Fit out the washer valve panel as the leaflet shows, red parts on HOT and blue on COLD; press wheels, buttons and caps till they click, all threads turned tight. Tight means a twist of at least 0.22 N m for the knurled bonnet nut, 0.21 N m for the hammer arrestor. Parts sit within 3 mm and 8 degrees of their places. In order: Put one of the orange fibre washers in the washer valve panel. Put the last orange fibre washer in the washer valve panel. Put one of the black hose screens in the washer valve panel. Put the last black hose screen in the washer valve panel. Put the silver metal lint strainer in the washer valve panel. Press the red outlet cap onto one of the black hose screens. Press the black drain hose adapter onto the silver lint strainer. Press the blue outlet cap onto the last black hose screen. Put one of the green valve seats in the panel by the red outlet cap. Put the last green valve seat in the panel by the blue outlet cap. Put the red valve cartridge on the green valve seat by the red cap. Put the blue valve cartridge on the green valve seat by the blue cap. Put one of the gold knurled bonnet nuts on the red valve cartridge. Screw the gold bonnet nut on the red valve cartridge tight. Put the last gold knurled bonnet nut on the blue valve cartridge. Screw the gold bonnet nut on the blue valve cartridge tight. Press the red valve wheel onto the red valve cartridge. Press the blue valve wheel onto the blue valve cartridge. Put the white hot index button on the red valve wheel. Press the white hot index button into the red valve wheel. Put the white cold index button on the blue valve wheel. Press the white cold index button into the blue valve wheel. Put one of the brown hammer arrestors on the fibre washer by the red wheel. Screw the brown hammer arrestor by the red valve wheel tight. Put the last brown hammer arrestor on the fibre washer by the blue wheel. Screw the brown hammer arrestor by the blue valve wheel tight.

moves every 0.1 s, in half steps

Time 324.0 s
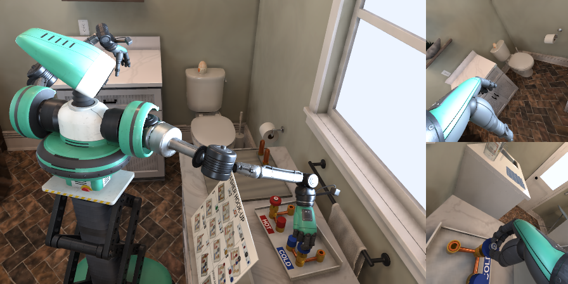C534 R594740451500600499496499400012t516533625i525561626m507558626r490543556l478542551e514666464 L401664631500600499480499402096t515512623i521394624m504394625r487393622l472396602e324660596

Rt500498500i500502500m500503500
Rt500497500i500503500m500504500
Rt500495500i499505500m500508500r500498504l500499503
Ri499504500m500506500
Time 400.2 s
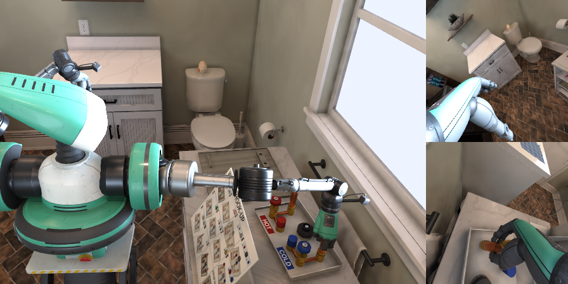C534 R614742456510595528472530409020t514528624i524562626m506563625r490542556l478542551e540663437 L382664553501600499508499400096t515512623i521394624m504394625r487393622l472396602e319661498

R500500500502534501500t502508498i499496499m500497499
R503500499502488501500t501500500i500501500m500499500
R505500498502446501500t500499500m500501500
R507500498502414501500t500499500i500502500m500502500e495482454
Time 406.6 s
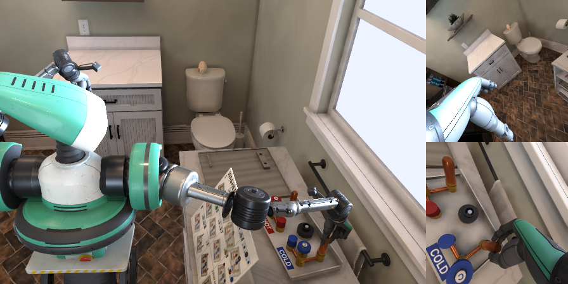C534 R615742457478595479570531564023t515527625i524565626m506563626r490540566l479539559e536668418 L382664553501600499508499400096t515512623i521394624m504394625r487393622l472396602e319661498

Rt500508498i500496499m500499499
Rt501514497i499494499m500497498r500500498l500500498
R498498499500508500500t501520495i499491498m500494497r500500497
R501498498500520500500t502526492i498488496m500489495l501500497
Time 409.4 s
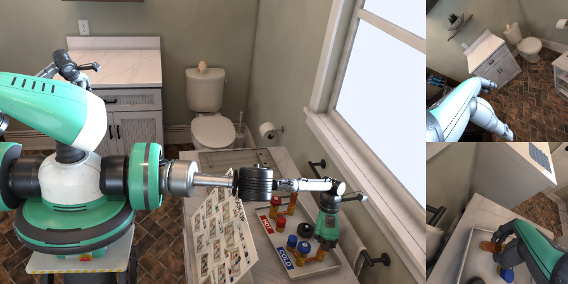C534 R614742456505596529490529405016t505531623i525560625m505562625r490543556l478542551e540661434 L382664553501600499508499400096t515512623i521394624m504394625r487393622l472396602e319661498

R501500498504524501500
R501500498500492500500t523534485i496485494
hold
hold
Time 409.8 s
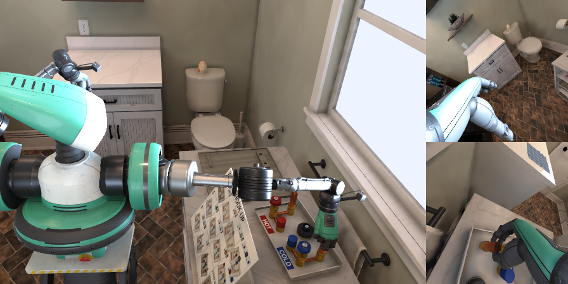C534 R614742456505596528492528404016t507531624i525561625m505562625r490543556l478542551e540661434 L382664553501600499508499400096t515512623i521394624m504394625r487393622l472396602e319661498

Rt523534485i495484494
hold
R501500498500500500500
hold
hold
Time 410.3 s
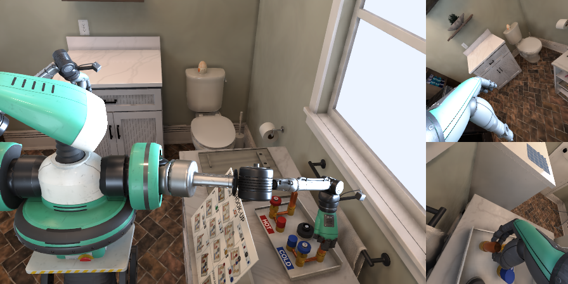C534 R614742456506596527493527404016t508531624i524561625m505562625r490543556l478542551e540661434 L382664553501600499508499400096t515512623i521394624m504394625r487393622l472396602e319661498

hold
Rt516523492i497488496m501490495
R503500499503502503500t504506499i499497499m500498499
R503500497505502504500t500499500i500501500m500501500
Rt500499500i500501500m499502500
R503500499t501499500i500502500m500503500
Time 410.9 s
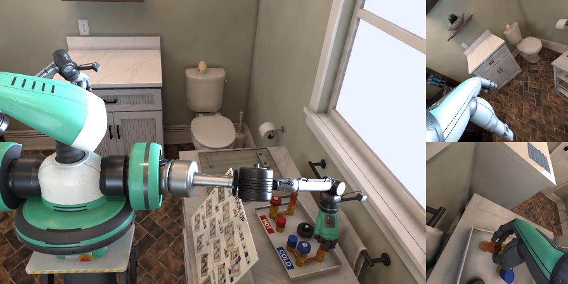C534 R614742456505596528492529405020t505528624i524563625m505562625r490543556l478542551e540661434 L382664553501600499508499400096t515512623i521394624m504394625r487393622l472396602e319661498

Rt502499500i500503500m500503500
Rt505494500i500507500m500507500r500499502l500499501
Rt509494500m501506500r501497503l501498504
Rt510496500m501504501r500498506l500499503
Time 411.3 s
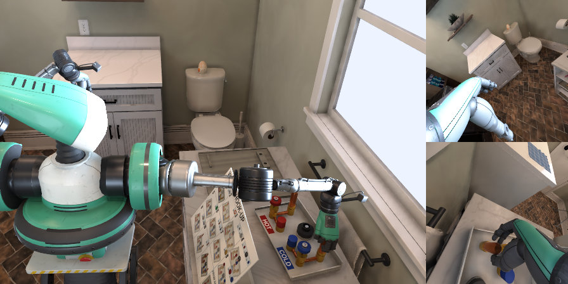C534 R614742456505596529491529405031t510523624i524569625m505569625r490541557l478541552e540661434 L382664553501600499508499400096t515512623i521394624m504394625r487393622l472396602e319661498

Rt505500501i499501500r500499504l501498505
Rl500500503
Rt500502500r500501504l500500503
Rl500500502
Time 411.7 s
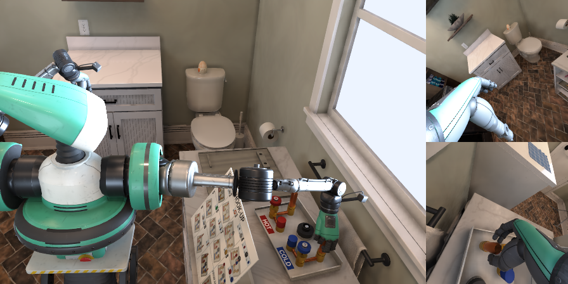C534 R614742456505596529491529405032t515523625i523570625m506570626r490541562l478540557e540661434 L382664553501600499508499400096t515512623i521394624m504394625r487393622l472396602e319661498

Rm501500500r500500502
Rr500500502
Rl501500501
Rr500499501
R499498502
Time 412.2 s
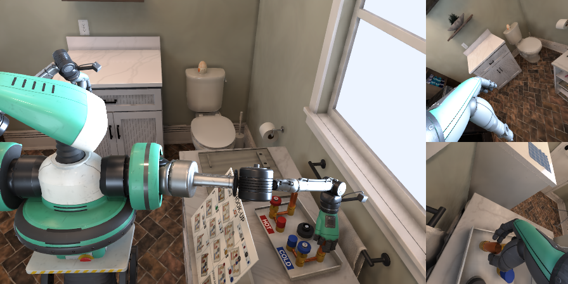C534 R614742456505596529491529405031t515524624i523570625m507570626r490540566l479540559e540661434 L382664553501600499508499400096t515512623i521394624m504394625r487393622l472396602e319661498

Rl500499501
hold
hold
R500478500t500496500i500504500m500504500
R499452502498496499500t500490500i500510500m500510500
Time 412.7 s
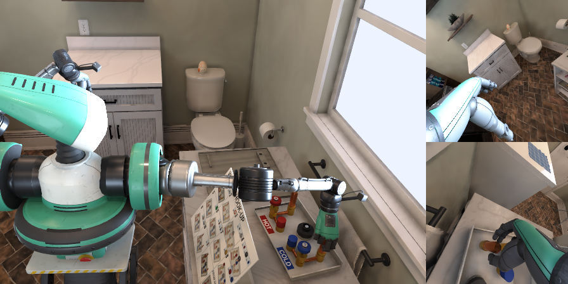C534 R614740457505596529491529405033t515523624i523570625m507571626r490540566l478539560e540661434 L382664553501600499508499400096t515512623i521394624m504394625r487393622l472396602e319661498

R499430502492484499500t500488500i500512500m500512500
R497416501485470499500i500509500
R494404504482460498500
R490396505480454497500
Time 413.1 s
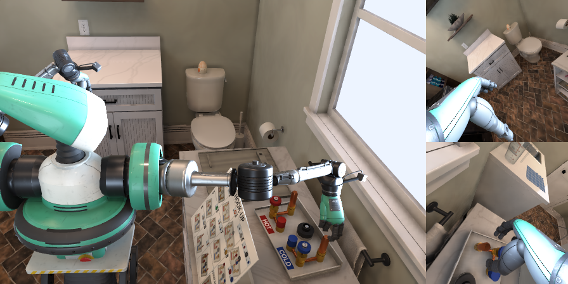C534 R613723457501598520511520403056t515512624i523582625m507582626r490540566l478539560e538653429 L382664553500600499508499400096t515512623i521394624m504394625r487393622l472396602e319661498

R479398505478454497500
R469408504478456497500
R458432498484462499500
R453460494487472500500
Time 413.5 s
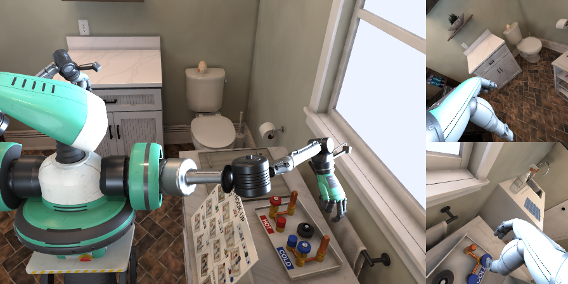C534 R607703457499600505542505409056t515511624i523582625m507583626r490540566l478539560e533643421 L382664553501600499508499400096t515512623i521394624m504394625r487393622l472396602e319661498

R467492493492482499500
R482514496496490501500
R494516500
hold
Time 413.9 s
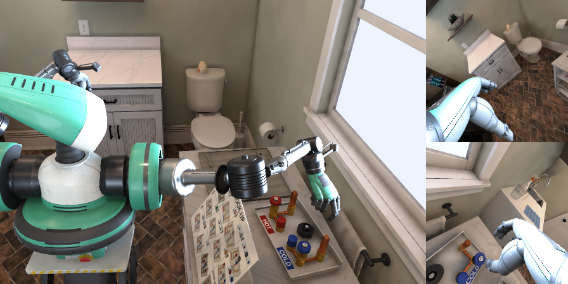C534 R602704456499600500550501413057t515511624i523582625m507583626r490540566l478539560e531641417 L382664553501600499508499400096t515512623i521394624m504394625r487393622l472396602e319661498

hold
hold
R499500497
hold
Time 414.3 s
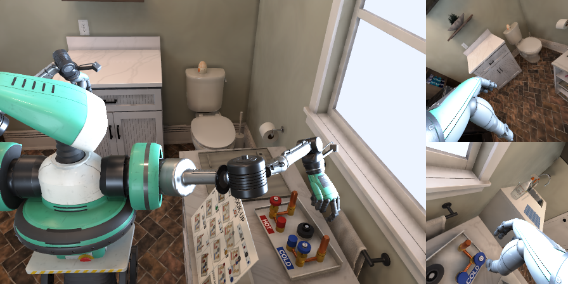C534 R602704456499600500550501413057t515511624i523582625m507583626r490540566l478539560e531641417 L382664553501600499508499400096t515512623i521394624m504394625r487393622l472396602e319661498

hold
hold
R500498500
hold
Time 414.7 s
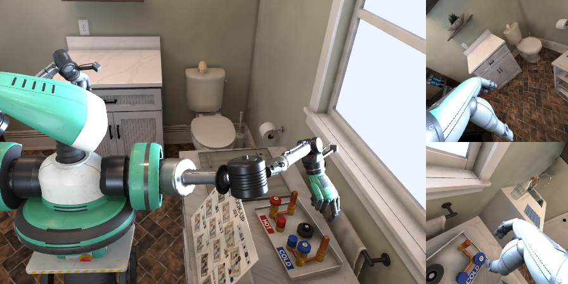C534 R602704456499600500550501413057t515511624i523582625m507583626r490540566l478539560e531641417 L382664553501600499508499400096t515512623i521394624m504394625r487393622l472396602e319661498

hold
hold
hold
hold
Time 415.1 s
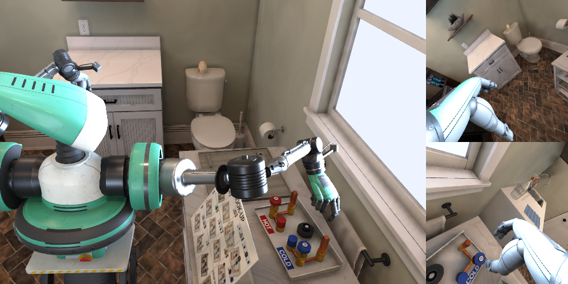C534 R602704456499600500550501413057t515511624i523582625m507583626r490540566l478539560e531641417 L382664553501600499508499400096t515512623i521394624m504394625r487393622l472396602e319661498

done
